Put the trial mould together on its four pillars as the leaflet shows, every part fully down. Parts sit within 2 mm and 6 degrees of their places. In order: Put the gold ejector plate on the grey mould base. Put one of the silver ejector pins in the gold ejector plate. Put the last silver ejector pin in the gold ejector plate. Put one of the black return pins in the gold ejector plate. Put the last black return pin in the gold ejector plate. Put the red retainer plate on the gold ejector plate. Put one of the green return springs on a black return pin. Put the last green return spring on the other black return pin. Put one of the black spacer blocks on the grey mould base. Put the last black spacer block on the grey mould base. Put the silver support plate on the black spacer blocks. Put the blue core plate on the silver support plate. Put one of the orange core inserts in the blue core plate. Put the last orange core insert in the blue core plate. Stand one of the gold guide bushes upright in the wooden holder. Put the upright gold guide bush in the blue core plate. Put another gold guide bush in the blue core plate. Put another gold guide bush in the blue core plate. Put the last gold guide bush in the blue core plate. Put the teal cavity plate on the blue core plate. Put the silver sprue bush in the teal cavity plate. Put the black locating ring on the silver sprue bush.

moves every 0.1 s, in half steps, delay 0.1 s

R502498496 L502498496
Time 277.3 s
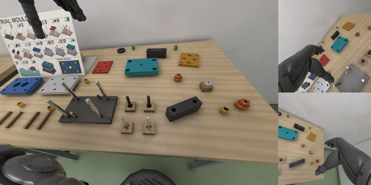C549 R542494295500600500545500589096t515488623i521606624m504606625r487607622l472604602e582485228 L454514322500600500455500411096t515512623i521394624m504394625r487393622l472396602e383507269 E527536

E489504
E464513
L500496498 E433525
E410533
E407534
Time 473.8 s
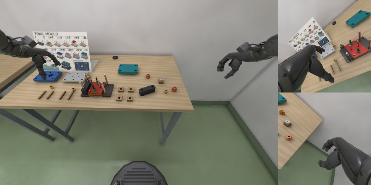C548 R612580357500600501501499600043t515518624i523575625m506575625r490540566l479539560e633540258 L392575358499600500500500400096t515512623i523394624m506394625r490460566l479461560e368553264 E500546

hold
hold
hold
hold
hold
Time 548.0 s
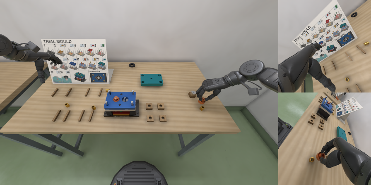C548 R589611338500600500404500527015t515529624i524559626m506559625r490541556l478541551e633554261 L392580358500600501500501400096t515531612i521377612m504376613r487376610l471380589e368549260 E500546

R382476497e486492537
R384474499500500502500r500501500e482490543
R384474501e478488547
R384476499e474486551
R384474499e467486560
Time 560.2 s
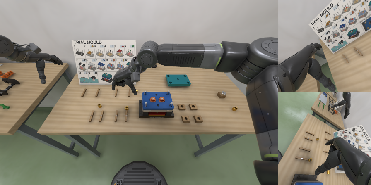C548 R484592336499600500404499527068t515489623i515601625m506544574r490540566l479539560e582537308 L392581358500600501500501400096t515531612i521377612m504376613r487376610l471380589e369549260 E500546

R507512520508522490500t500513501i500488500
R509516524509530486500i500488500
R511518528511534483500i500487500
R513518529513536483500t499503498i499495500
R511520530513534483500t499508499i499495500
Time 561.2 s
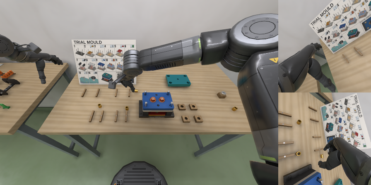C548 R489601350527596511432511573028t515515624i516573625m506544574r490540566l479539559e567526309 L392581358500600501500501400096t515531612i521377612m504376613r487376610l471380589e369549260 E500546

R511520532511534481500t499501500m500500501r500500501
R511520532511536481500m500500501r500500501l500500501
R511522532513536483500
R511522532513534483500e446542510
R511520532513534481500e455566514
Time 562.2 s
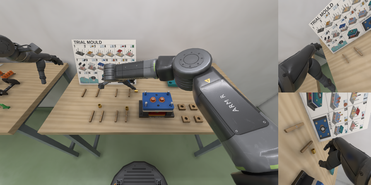C548 R494612367559581503488505599027t515518624i515576625m506544574r490540566l479539560e540545311 L393581358500600501500501400096t515531612i521377612m504376613r487376610l471380589e369549260 E500546

R511532520509524488500e445564486
R507530512506514492500e461552488
R504522504e480534493
hold
hold
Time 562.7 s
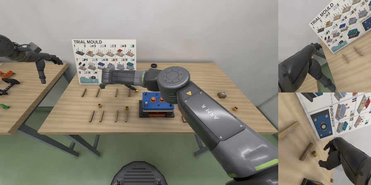C548 R496618371564577497503501600027t515518624i515576625m506544574r490540566l479539560e531558309 L393581358500600501500501400096t515531612i521377612m504376613r487376610l471380589e369549260 E500546

hold
R502498498
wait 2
R502508498502502500500
R500518496502504500500e486526493
R500528496500506500500e481538489
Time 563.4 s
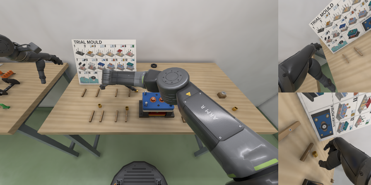C548 R496619371564577498504500600027t515518624i515576625m506544574r490540566l479539560e530559309 L393581358500600501500501400096t515531612i521377612m504376613r487376610l471380589e369549260 E500546

R502530498e483542489
R502530498e484536491
R502526496502502500500e488530491
R502520496e490522492
R502512498e492518492
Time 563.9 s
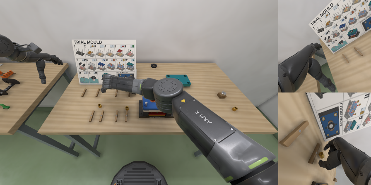C548 R495627371564576496507500600027t515518624i515576625m506544574r490540566l479539560e528567306 L393581358500600501500501400096t515531612i521377612m504376613r487376610l471380589e369549260 E500546

R502506498
hold
hold
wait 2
Rt500505500i499495500
hold
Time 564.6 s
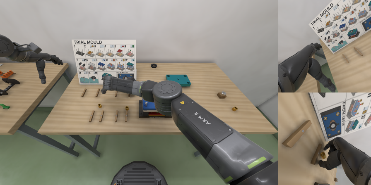C548 R495628371564577496507499600026t515518624i515575625m506544574r490540566l479539560e527570306 L393581358500600501500501400096t515531612i521377612m504376613r487376610l471380589e369549260 E500546

Rt500505500i500495500
Rt500504500i500495500
Rt500504500i500495500
Rt500504500i500495500
Rt500504500i500494500
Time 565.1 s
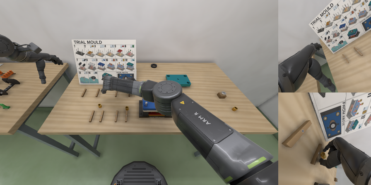C548 R495628371564577496507499600015t515525624i515568626m506543574r490540566l479539560e527570306 L393581358500600501500501400096t515531612i521377612m504376613r487376610l471380589e369549260 E500546

Rt500504500i500494500
Rt500504500i500494500
Rt500504500i501494500
Rt500499500i500498500
Rt500504499i501495498m500500499r500500499
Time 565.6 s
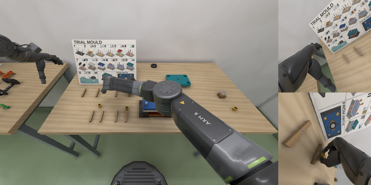C548 R495628371564577496507499600008t515530625i515561626m506543574r490540566l479539560e527570306 L393581358500600501500501400096t515531612i521377612m504376613r487376610l471380589e369549260 E500546

Rt501509497i502491496m500500497r500500497l500500498
Rt501513496i502489496l501500497
Rm500500497r500500497
Rt501511497m500500497r500500497l501501497
Rm500500497r500500497
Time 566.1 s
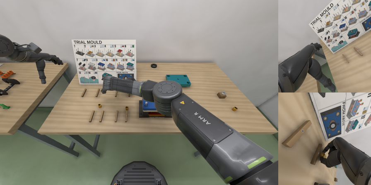C548 R495628371564577496507499600006t515531624i516560625m506544571r490540563l479539557e527570306 L393581358500600501500501400096t515531612i521377612m504376613r487376610l471380589e369549260 E500546

Rm500500497r500500497l500500498
Rm500500497r500500497l500500498
hold
R502496498m500500497r500501497l500501498
R502492498
R502486498m500500497l500501498e500504500
R502482498e504504498
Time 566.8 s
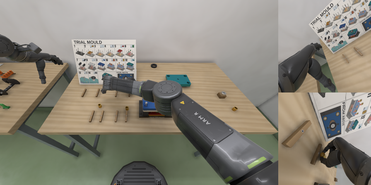C548 R495628371564577496507499600006t515531624i516560625m506544565r490541557l479541552e527569306 L393581358500600501500501400096t515531612i521377612m504376613r487376610l471380589e369549260 E500546

R502478496m500501498r499501499l500501499e504502500
R502474498e504494500
R504472498498498504500e512492505
R504470498498496508500
R506478498497494518500r500501500
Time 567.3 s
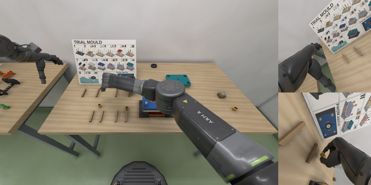C548 R495624371564577496507499600007t515531624i516560625m507545563r490542556l478542551e530569307 L393581358500600501500501400096t515531612i521377612m504376613r487376610l471380589e369549260 E500546

R508488498493492526500
R510492498491490532500
R508492498492490534500
R508494498492490536500
R510494500492488536500
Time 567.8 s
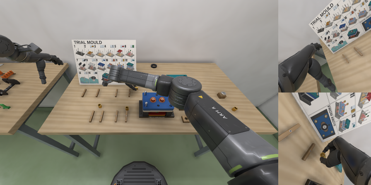C548 R496621371546589495498506600007t515531624i516560625m507545563r490542556l478542551e544568311 L393581358500600501500501400096t515531612i521377612m504376613r487376610l471380589e369549260 E500546

R510494500492488536500
R510494500492488536500
R510496498492488538500e562514495
R510496500492488538500t502511498
R510496500492488538500
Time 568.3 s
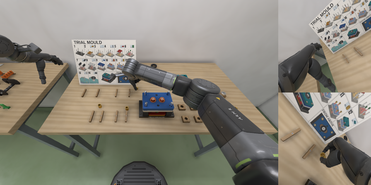C548 R496620371518598491485512598007t515531624i516560625m507545563r490542556l478542551e561572311 L393581358500600501500501400096t515531612i521377612m504376613r487376610l471380589e369549260 E500546

R508496500492488536500
R510496500492488536500
R510496500492490538500
R510496500492490538500
R510498500492488538500
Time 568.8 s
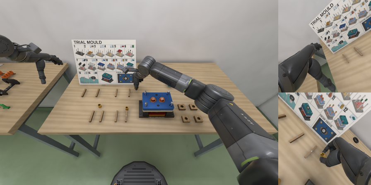C548 R497620371489598483472513595007t516531625i516560625m507545563r490542556l478542551e573577308 L392581358500600501500501400096t515531612i521377612m504376613r487376610l471380589e369549260 E500546

R510498500492488536500
R510498500492488536500
R508498500492488536500
R508500500492488538500
R508500502492488538500
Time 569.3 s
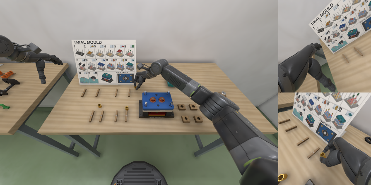C548 R498619371462588472458510590007t516531625i516560625m507545563r490542556l478542551e579584304 L392581358500600501500501400096t515531612i521377612m504376613r487376610l471380589e369549260 E500546

R508500502492490536500
R508500500494490534500
R506502500493490532500
R506512500495492526500
R504522500495494518500
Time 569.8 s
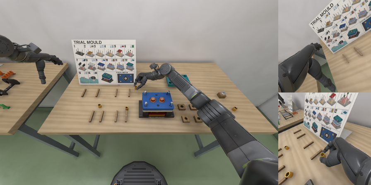C548 R498619371441571462448503585007t516531625i516560625m507545563r490542556l478542551e577591301 L392581358500600501500501400096t515531612i521377612m504376613r487376610l471380589e369549260 E500546

R502524498
R502516498500500504500
R502506498
hold
hold
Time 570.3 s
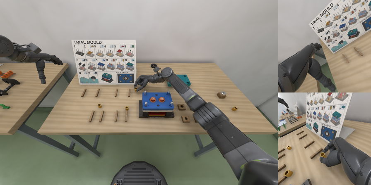C548 R498624371436565459446500584007t516531625i516560625m507545563r490542556l478542551e574595300 L392581358500600501500501400096t515531612i521377612m504376613r487376610l471380589e369549260 E500546

hold
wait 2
R502504500498498500500
R502508500496498500500
R502512500496500500500
R502512500
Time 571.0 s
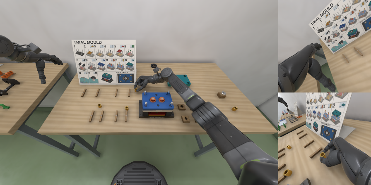C548 R498625372436564457445502584007t516531625i516560625m507545563r490542556l478542551e573594301 L392581358500600501500501400096t515531612i521377612m504376613r487376610l471380589e369549260 E500546

R502510500
R502506498
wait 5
R500500498
hold
hold
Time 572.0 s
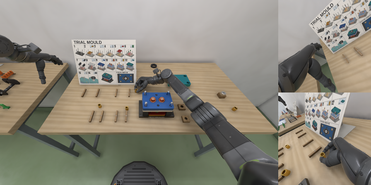C548 R498627372436564457446502584007t516531625i516560625m507545563r490542556l478542551e572595301 L392581358500600501500501400096t515531612i521377612m504376613r487376610l471380589e369549260 E500546

hold
Rt500506499i500495499
Rt499500500i500499500
Rt500499500i500501500
Rt500498500i500502500
Rt500498500i500502500
Rt500498500i500503500
Rt500493500i500508500m500499504r500500503l500499503
Rt499490500i499512500r500499504
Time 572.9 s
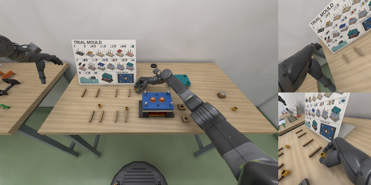C548 R498628372436564457446502584012t516527625i516563626m507545563r490542556l478542551e572595300 L392581358500600501500501400096t515531612i521377612m504376613r487376610l471380589e369549260 E500546

Rm500498508r500497504l501498506
Rm500499507r500498505l500499503
Rm500500506r500499505l500500503
Rr500501503l500500502
Rm500501502r500500502
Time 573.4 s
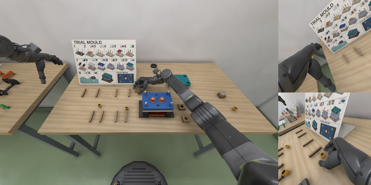C548 R498628372436564457446502584026t515518625i515575626m507543571r490540562l478540556e572595300 L392581358500600501500501400096t515531612i521377612m504376613r487376610l471380589e369549260 E500546

Rt500501500r500500502
Rl501500501
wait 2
R506494500l500499501
R510488504
R520478509
R529470515502500498500
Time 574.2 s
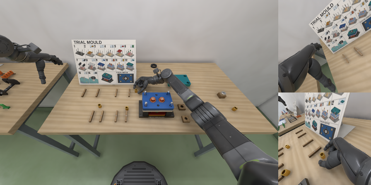C548 R499627372436564457446502584026t515518625i515575626m507544574r490540566l479539560e572594301 L392581358500600501500501400096t515531612i521377612m504376613r487376610l471380589e369549260 E500546

R529466513506500490500
R518466509511500479500
R508468502517500473500
R500470498521500469500
R498474494521498467500
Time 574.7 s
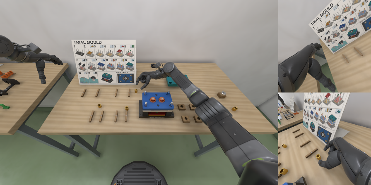C548 R504620375444574462446502584026t515518625i515575626m507544574r490540566l478539560e576589303 L392581358500600501500501400096t515531612i521377612m504376613r487376610l471380589e369549260 E500546

R496474494521498467500
R498476496521500467500
R498476496523500469500
R498474496523500467500e509466512
R498476494521500467500e505464514
